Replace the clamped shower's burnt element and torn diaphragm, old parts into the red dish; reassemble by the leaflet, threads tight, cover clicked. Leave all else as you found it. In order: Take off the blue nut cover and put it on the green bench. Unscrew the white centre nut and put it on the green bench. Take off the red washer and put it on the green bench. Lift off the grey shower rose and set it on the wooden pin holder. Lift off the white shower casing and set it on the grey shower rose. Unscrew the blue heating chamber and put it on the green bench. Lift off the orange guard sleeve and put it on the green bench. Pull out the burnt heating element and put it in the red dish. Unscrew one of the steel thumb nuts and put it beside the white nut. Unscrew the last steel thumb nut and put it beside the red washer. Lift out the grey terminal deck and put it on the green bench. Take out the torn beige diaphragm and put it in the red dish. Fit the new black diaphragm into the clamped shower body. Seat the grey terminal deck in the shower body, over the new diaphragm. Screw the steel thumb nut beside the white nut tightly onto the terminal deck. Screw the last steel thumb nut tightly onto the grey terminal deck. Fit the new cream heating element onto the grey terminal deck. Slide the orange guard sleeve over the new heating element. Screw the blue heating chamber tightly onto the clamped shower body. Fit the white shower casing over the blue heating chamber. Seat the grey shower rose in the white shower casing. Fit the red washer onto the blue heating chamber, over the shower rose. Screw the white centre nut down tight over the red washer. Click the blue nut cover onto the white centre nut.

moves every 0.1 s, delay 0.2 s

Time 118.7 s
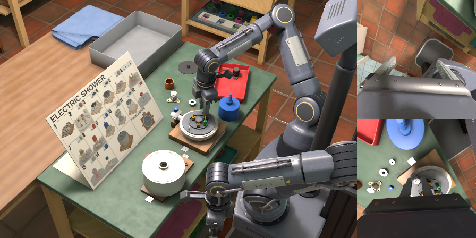C545 R517801562500600500539500408027e583726601 L518795431500600500515500599110e591710423

hold
R501500500500525500500
R501500500500550500500
R501499500500562500500
R501499500500561500500
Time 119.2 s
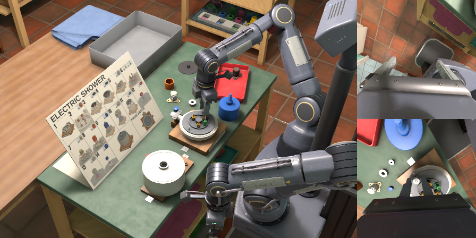C545 R517802562500600500517500401027e584723598 L518795431500600500515500599110e591710423

R500499500500561500500e503488488
R500499500500562500500
R501500500500563500500
R501499499500562500500
R501499499500561500500
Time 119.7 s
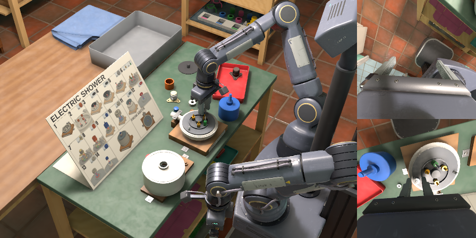C545 R517802562500600500419500441027e585716591 L518795431500600500515500599110e592710422

R501499500500563500500
R501500500500562500500
R501500500500563500500
R501500500500562500500e500493489
R500499500500562500500
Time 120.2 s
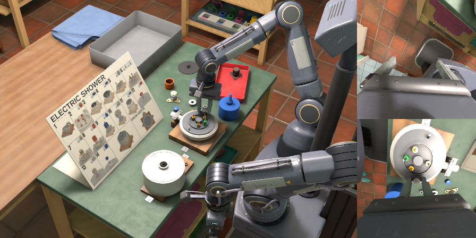C545 R517802562500600500412500547027e585711583 L518795431500600500515500599110e592710423

R500499500500563500500
R501499500500563500500
R501500500500561500500
R501500500500562500500
R501500500500563500500
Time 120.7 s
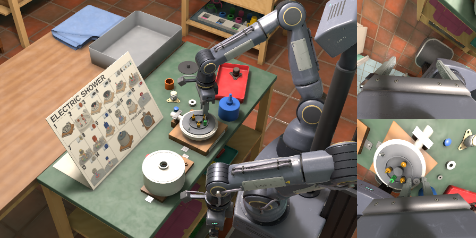C545 R517802562500600500503500600027e585707577 L518795431500600500515500599110e592710422

R501499500500563501500
R501499500500561501500
R501499500500563500500
R500500500499562500500
R500500500500562500500e498497490
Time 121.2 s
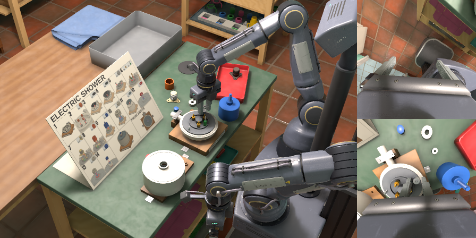C545 R517802562499600500586500551027e585704571 L518795431500600500515500599110e592710422

R501500500500562500500
R501500500500562500500
R501500500500563500500
R501500500500563500500
R501500500500563500500
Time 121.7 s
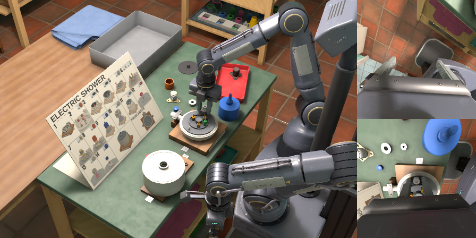C545 R517802562500600500584500446027e584702564 L518795431500600500515500599110e592710422

R501500500500559500473e496495470
R500499500500538501500
hold
R501499501500502500500
hold
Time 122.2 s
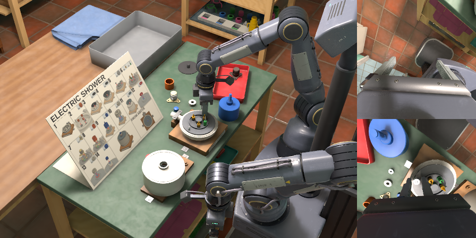C545 R517802562500600500500500400020e582700553 L518795431500600500515500599110e592710423

hold
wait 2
R501499500500475500500e500500496
R501499500500450500500
R501499500500438500500
R501499500500437500500
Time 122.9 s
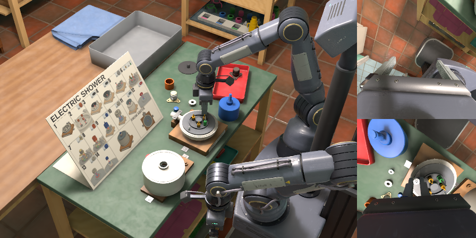C545 R517802562500600500520500402017e582701553 L518795431500600500515500599110e592710422

R501499500500438500500
R501499500500438500500
R501499500500439500500
R501499500500438500500
R501499500500438500500
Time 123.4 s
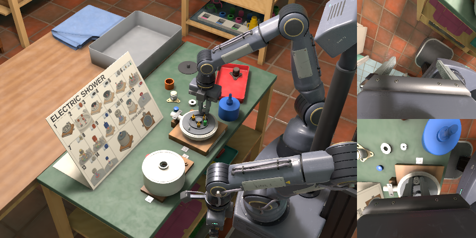C545 R517802562500600500597500475017e584702561 L518795431500600500515500599110e592710422

R501499500500436500500
R501499500500437500500
R501499500500437500500
R501499500500438500500
R501499500500437500500
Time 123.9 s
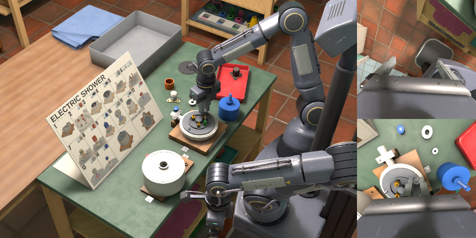C545 R517802562500600500565500576017e585704569 L518795431500600500515500599110e592710422

R501499500500438500500
R501499500500438500500
R501499500500437500500
R501499500500438500500
R501499500500439500500
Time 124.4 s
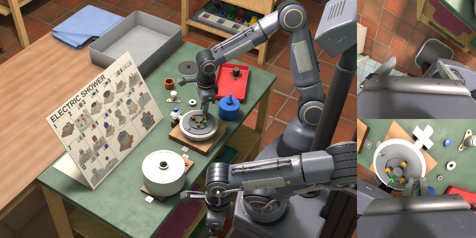C545 R517802562500600500459500591017e585707576 L518795431500600500515500599110e592710422

R501499500500438500500
R501499500500438501500
R501499500500438501500
R501499500500438500500
R501499500501439500500
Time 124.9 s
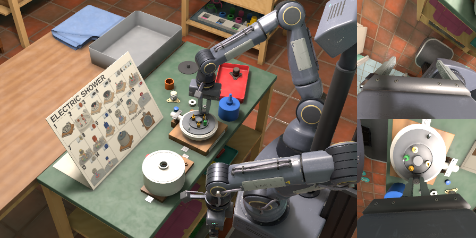C545 R517802562500600500401500515017e585709581 L518795431500600500515500599110e592710422

R501499500500438501500e499511516
R501499500500438500500
R501499500500439500500e498515519
R501499500500440500500
R501499500500453500500
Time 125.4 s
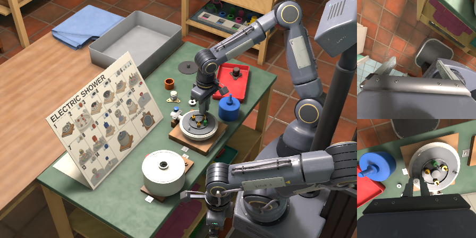C545 R517802562500600500453500412017e585716591 L518795431500600500515500599110e592710422

R501499500500467500500
R501499500500474500500
R501499500500476500500
R501499499500477500510e497519518
R501499500500484500500e496524521
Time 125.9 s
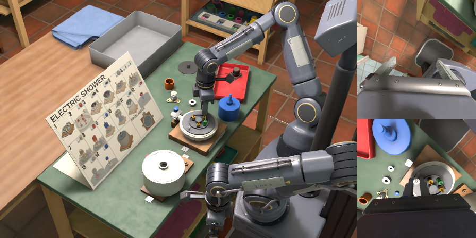C545 R517802562500600500517500402017e584720595 L518795431500600500515500599110e592710422

hold
hold
hold
hold
R501499499500525500500
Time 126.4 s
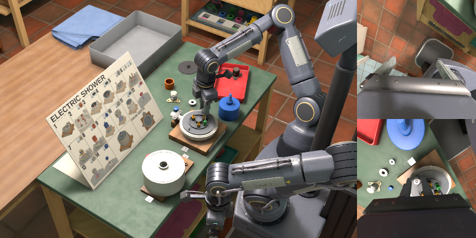C545 R517801562500600500539500408027e583726601 L518795431500600500515500599110e592710423

R501499499500550500500
R501499500500562500500
R501500500500562501500e503486488
R500499500500563501500
R501499500500562500500
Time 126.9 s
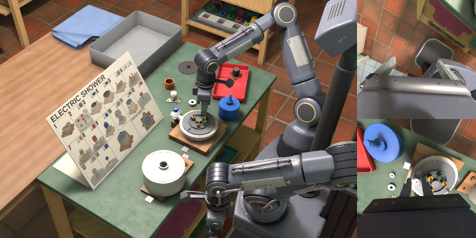C545 R517802562500600500463500407027e584720596 L518795431500600500515500599110e592710422

R500499500500563500500
R501500500500562500500
R501500499499563500500
R501499500499562500500
R501499500500562500500
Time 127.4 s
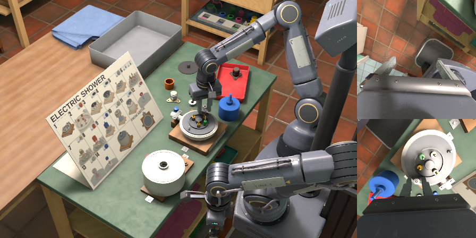C545 R517802562500600500400500493027e585714588 L518795431500600500515500599110e591710422

R500499500500563500500e500492488
R501500499500561500500
R501500500500562500500
R501500500500562500500
R500499500500562500500
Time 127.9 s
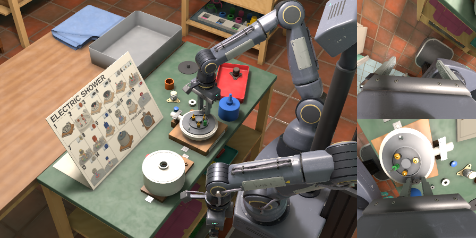C545 R517802562500600500441500580027e585710583 L518795431500600500515500599110e591710422

R500499500500563500500
R501499500500563500500
R501500500499562500500
R501500500499563500500
R501500500500563500500
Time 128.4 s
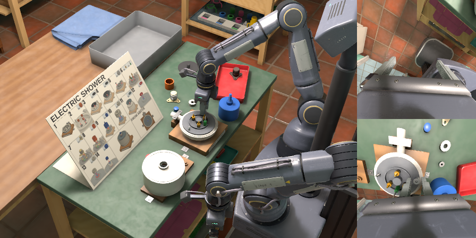C545 R517802562500600500555500584027e585705574 L518795431500600500515500599110e591710423

R501499500500563500500e500496489
R501500500500561500500
R500500500500563500500
R500500499500563500500
R501499500500562500500
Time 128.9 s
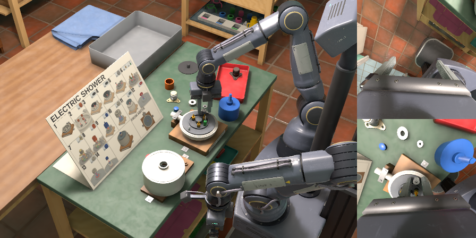C545 R517802562500600500599500486027e584703567 L518795431500600500515500599110e591710423

R501499500500562500500
R501500500500561500500
R501500500500561500500
R501500500500558500474e496496472
R501500500500537500500
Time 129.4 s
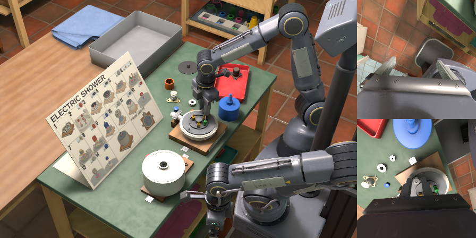C545 R517802562500600500531500405027e583701559 L518795431500600500515500599110e591710422

R501499500501514500500
hold
hold
hold
R501499500500475500500e500500497
R501499500500450500500
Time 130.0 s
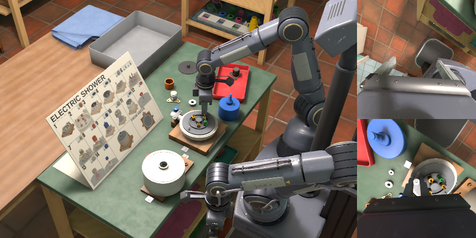C545 R517802562500600500498500400016e582700553 L518795431500600500515500599110e591710423

R501499500500439500500
R501499500500439500500
R501499500500438500500
R501499500500438500500
R501499500500439500500
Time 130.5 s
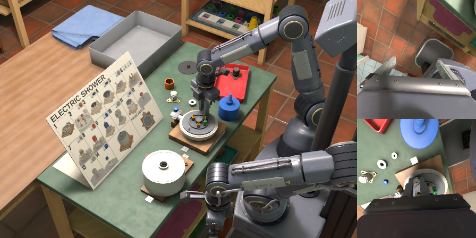C545 R517802562500600500569500428016e583701557 L518795431500600500515500599110e592710422

R501499500500437500500
R501499500500437500500
R501499500500437500500
R501498500500437500500
R501498500500437500500
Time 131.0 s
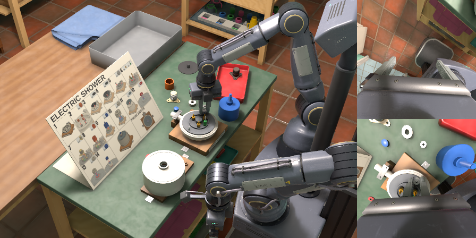C545 R517802562500600500591500541016e585703566 L518795431500600500515500599110e592710422

R501498500500437500500
R501498500500437500500
R501498500500438500500
R501498500501438500500
R501498500501438500500
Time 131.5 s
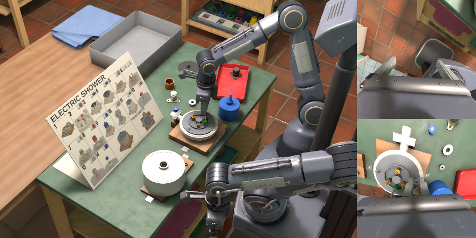C545 R517802562500600500514500599016e585705572 L518795431500600500515500599110e592710422

R501498500500437500500
R501498500500437500500
R501498500500437500500
R501498500500438500500
R501498500500438500500
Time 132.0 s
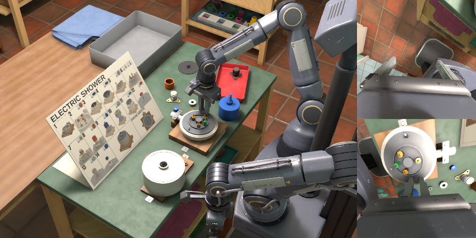C545 R517802562500600500417500556016e585708579 L518795431500600500515500599110e592710422

R501498500500438500500
R501498500500438501500
R501497500500438501500
R501497500500439500500
R501497500500437500500e498515520
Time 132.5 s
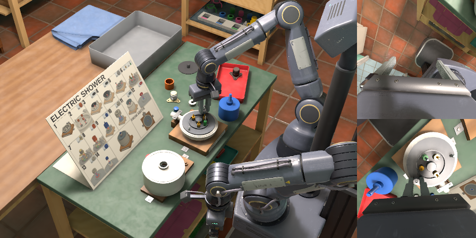C545 R517802562500600500419500441016e585713587 L518795431500600500515500599110e592710422

R501499500500440500500
R501500500500454500500
R501500499500468500500
R501500499500476500500
R501500500500478500500
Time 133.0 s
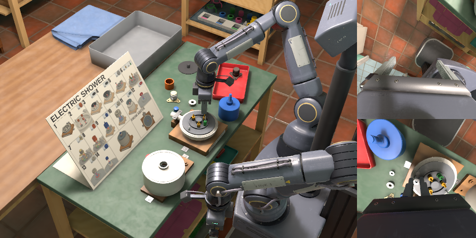C545 R517801562500600500504500400016e585719594 L518795431500600500515500599110e591710423

R501500500500477500500e497518516
R501499500500483500500e496525522
R501500500500492500500
hold
hold
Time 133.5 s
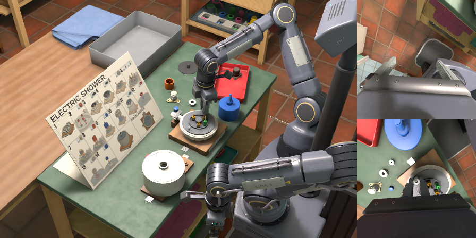C545 R517801562500600500539500408016e583726601 L518795431500600500515500599110e592710422

R500497500
R500489500e502501502
R501479500e504502503
R501472500e505499501
R500466499500503500500e504494497
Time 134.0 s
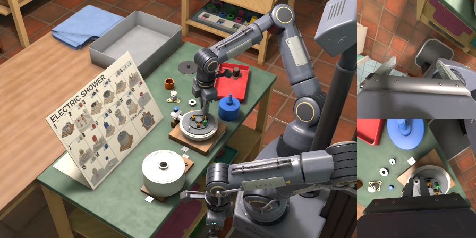C545 R517798562500600500539500408016e584727601 L518795431500600500515500599110e592710422

R496460496500513500500e501488490
R490458492500525500500e495485484
R479468483500533500500
R468483476500539500500
R459502470500546500500
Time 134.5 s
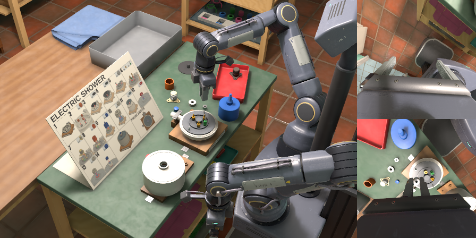C545 R514779560500600500516500401016e582721595 L518795431500600500515500599110e591710423

R456518468500552501500
R457530468500556501500
R459535470500557501500e458516471
R463540473500554501500
R465544475500552501500
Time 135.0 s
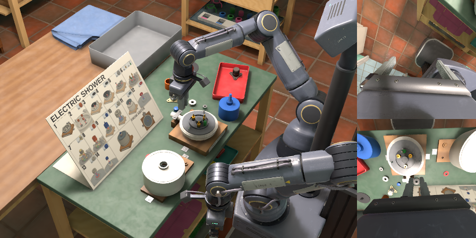C545 R493786545500600500433500426016e559725580 L518795431500600500515500599110e592710423

R470547478500547501500
R476548482500539501500
R486542490500525501500
R495534496499513501500
R500524500499505500500
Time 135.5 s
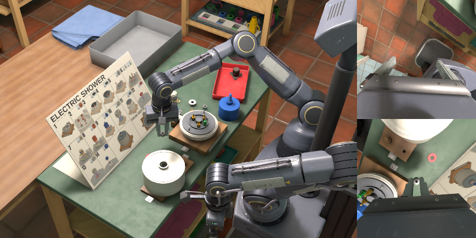C545 R477809534500600501400500498016e544735568 L518795431500600500515500599110e592710422

R501516501500502500500
R501507500
hold
hold
hold
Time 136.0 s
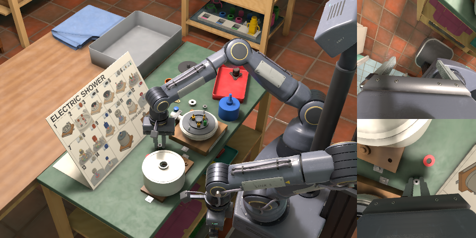C545 R476818533500600500400500506016e543738568 L518795431500600500515500599110e592710422

R501500501500500500512
hold
hold
hold
hold
hold
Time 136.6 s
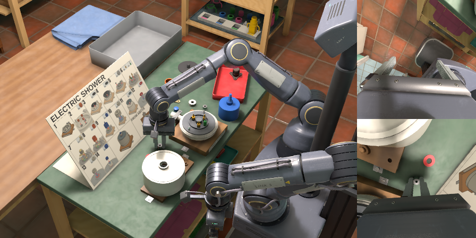C545 R476819533500600500400500506027e543738568 L518795431500600500515500599110e592710422

R502493500
R502484500
R504473501500501500540
R508465503500503500540e511486505
R515458507499507501540
